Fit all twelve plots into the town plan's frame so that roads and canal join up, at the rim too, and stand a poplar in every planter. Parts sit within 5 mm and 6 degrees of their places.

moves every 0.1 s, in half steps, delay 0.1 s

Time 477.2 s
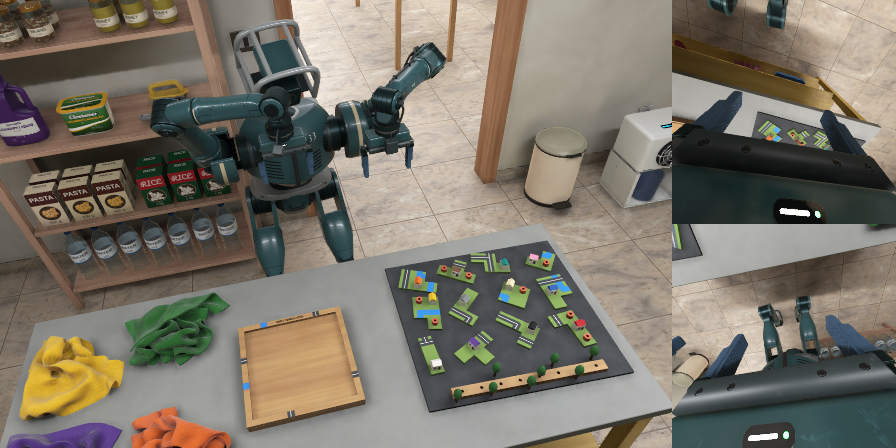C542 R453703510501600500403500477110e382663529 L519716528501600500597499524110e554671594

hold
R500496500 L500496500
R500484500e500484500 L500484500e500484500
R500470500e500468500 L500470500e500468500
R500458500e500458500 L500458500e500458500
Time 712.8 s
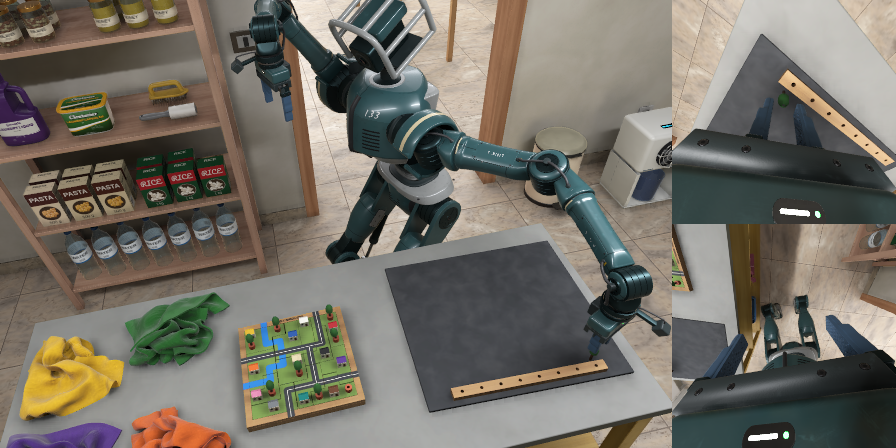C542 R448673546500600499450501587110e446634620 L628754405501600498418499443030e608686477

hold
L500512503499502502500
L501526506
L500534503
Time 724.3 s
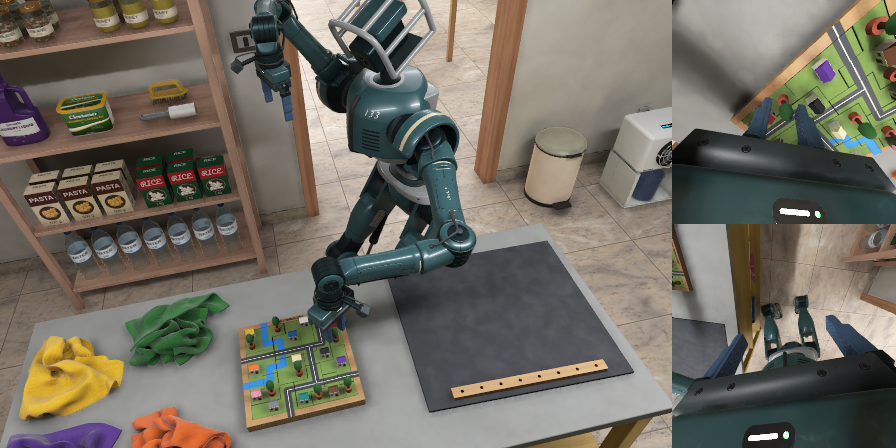C542 R448673546500600499450500587110e446634620 L479758424497600499434498425034e551711449

hold
hold
hold
hold
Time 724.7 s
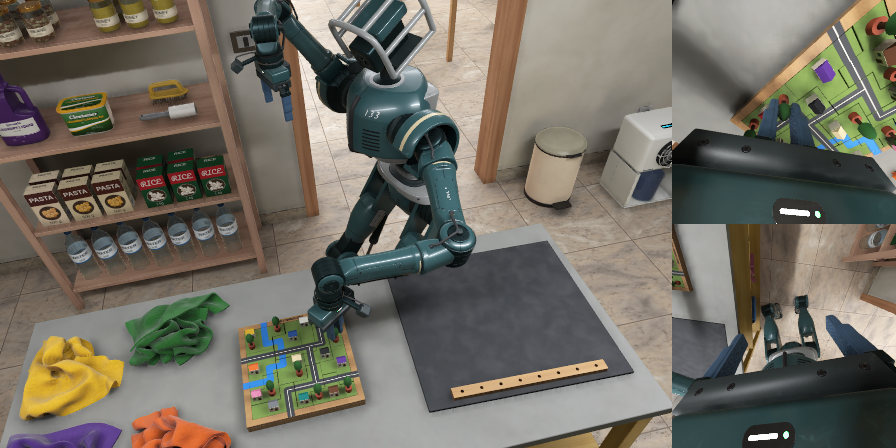C542 R448673546500600499450500587110e446634620 L479758424497600499434498425017e551711449

hold
hold
L500500500500500500510
L500500500500500500509
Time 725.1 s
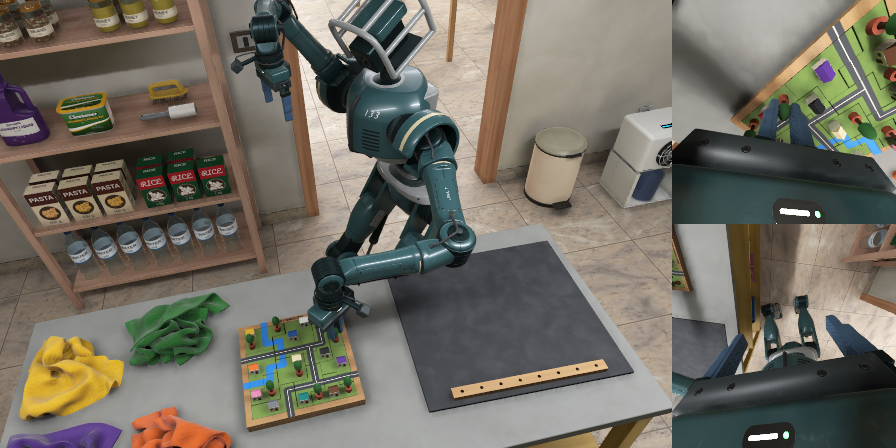C542 R448673546500600499450500587110e446634620 L479758424497600499434498425018e551711449

hold
hold
L500498500
L500486500
L500472500
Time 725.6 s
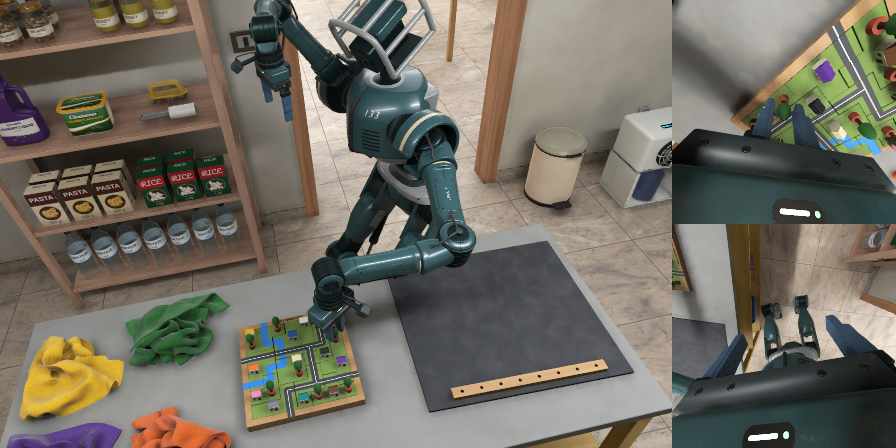C542 R448673546500600499450500587110e446634620 L479758424497600499434498425026e551711449

L500456500
L500444500500500500540
L502434501500500500540
L502424504500500500540
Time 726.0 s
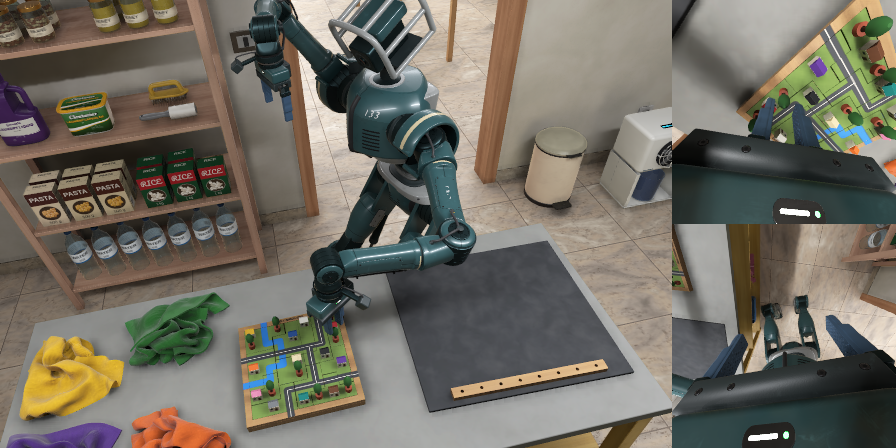C542 R448673546500600499450500587110e446634620 L479748424497600500434498425035e550707448

L506426509500500500540
L509436514500500497540
L518456523500500497540e516478499
L523476532500500500540e528476499
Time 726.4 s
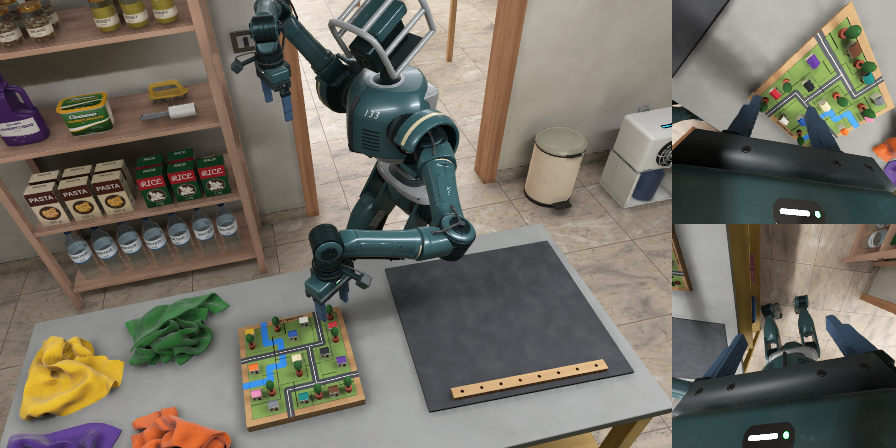C542 R448673546500600499450500587110e446634619 L480733427498600499434498425071e550703448

L523492532500500500535
L520500527
L511502516
hold
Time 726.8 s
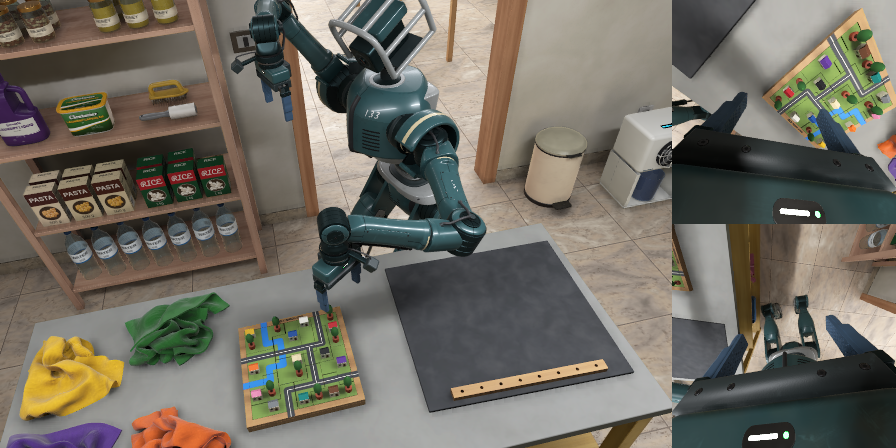C542 R448673546500600499450500587110e446634619 L485731433498600499433498425102e555701448

hold
L500500500
hold
hold
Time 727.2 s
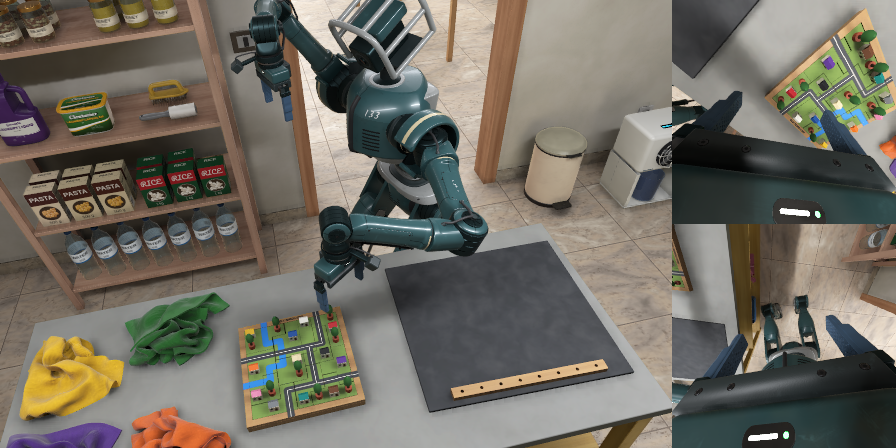C542 R448673546500600499450500587110e446634619 L485731434498600499433498425110e555701448

hold
hold
hold
hold
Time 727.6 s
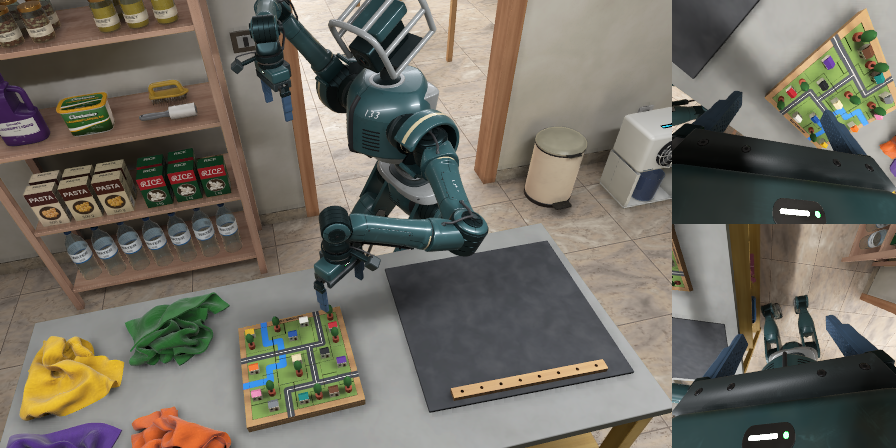C542 R448673546500600499450500587110e446634619 L485731434498600499433498425110e555701448

done
